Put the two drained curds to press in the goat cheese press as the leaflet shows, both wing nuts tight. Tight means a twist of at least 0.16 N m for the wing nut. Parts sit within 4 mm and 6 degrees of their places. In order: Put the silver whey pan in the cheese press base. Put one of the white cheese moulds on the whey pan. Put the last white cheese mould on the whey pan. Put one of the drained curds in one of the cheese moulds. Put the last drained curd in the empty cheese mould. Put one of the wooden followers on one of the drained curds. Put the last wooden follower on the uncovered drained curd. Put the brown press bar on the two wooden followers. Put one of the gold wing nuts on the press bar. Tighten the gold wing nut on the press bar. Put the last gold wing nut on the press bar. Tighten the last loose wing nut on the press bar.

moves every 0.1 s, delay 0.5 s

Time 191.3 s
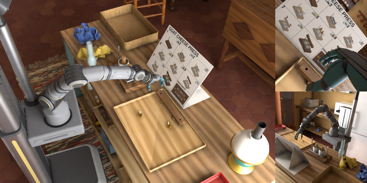C548 R535796517509599505587490548060t513503605i518576605m503576605e446726469

hold
hold
hold
hold
hold
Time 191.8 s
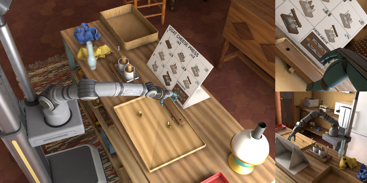C548 R552810503512599507589486544060t513503605i518576605m503576605e457741463

R502502501
hold
R502502501
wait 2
R501509501t500505500i500495500m500494500
R501516502499500500500t500510500i500489500m500489500
R501518502t500511500i500488500m500488500
R502514501t500510500i500488500m500488500
Rt500510500i500489500m500489500
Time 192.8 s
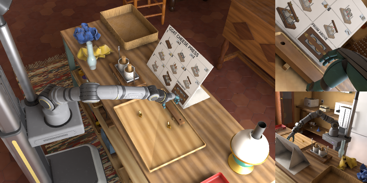C548 R554812502512599507589486544060t513503605i518576605m503576605e458744462

Rt500510500i500494500m500495500
Rt500499500i499499500m500499500
Rt501509498i499493498m501497498
Rt501519494i499486496m501493497
Rt502527491i499482494m501490496
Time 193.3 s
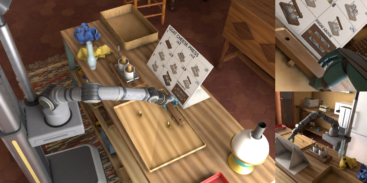C548 R554817502512599506589486544035t513515605i518562606m503562606e459745463

Rm500491497
R502500500t502527492i500481494m500489497
R502492501i500481494
R499481503
R492467510t502526492i499483495m500490497e482473498
R482458519t502524492i499484495m500491497
R473454528t502523493i499485495m500492497
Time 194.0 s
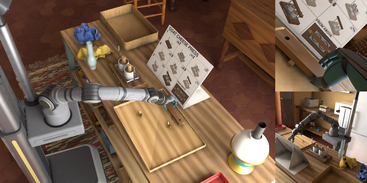C548 R554817502512599506589486544029t513518604i517559605m504559605e459745463

R466455535t502522494i499486496
R462459539m500492498
R460462541t502522494
R459465543
R459467544
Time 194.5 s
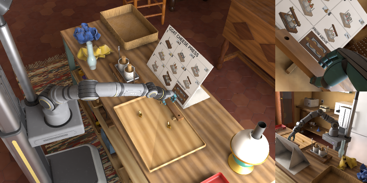C548 R551807505513599506589486544029t513517605i518558605m503558605e456739464

R458470546500499501500t501521494
R458473547i500487496m501493497
R458476549
R457480550
R456483551t501523494i499486496m500492498
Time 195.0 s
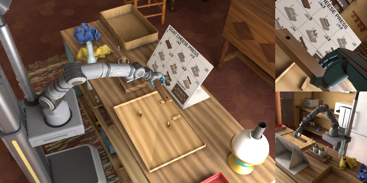C548 R534788521513599506589486544029t513517604i518558605m503558606e442722472

R456487552t502524493
R457494553i499485495m500492497
R460502552i500485496
R467512545
R477519535
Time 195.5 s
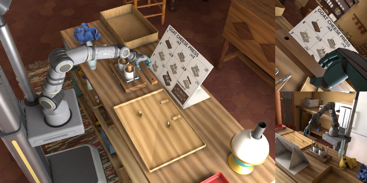C548 R515776542512599506588486545029t513517604i518558605m504558605e427713483

R487516521
Rt502523494i499486496
R500503503
hold
hold
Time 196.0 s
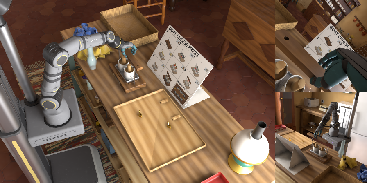C548 R496774564512599506588486545029t513517604i518558605m503558605e422712490

hold
R502503501
R502505501t502522494i499487496m500493498e496498497
R502507501
R502508500
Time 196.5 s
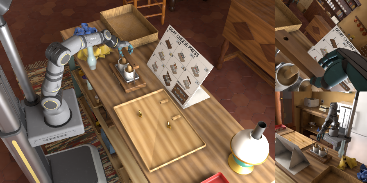C548 R492778569512599506588486545029t513517604i518558605m503558605e424713492

R502507501
R502507501500500501500
R502507500
R502508500
R502508500
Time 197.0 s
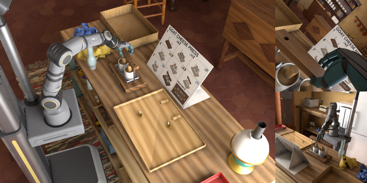C548 R493779570512599506588486545029t513517604i518558605m503558605e426713491

R502507501
R501507501
R501507501500500501500
R501507500
R502507500
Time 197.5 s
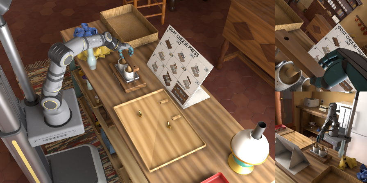C548 R493782569511599506589487545029t513517604i518558605m503558605e427714491

R502507500
R502508500
R501508500
R501508500500500501500
R501507500
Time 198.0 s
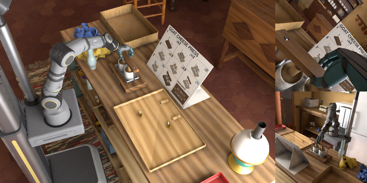C548 R493785570511599506589488545029t513517604i518558605m503558605e428714492

R502506500
R502505500
hold
hold
hold
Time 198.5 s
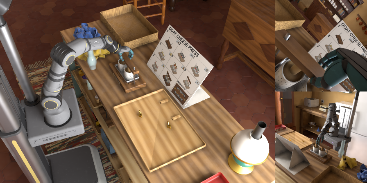C548 R493788570510599506589488545029t513517604i518558605m503558605e429715492

Rt501512498i500493498m500496499
R502501501t500499500i500499500m500499500
Ri500501500m500501500
Rt500499500i500502500m500502500
R501501500t500499500i500503500m500503500
R501499500t500498500i500503500m500503500
R501492500t500493500i500509500m500508500
R503484498t500495500
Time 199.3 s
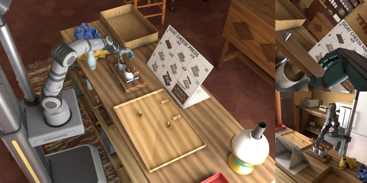C548 R493789570510599506589489544031t513515605i518558605m503559605e430715493

R509478487500501501500t500498500
R516476474500502501500
R522478460499504502500
R523482451499505502500i499500500
R522491445499505502500
R520500442499506502500
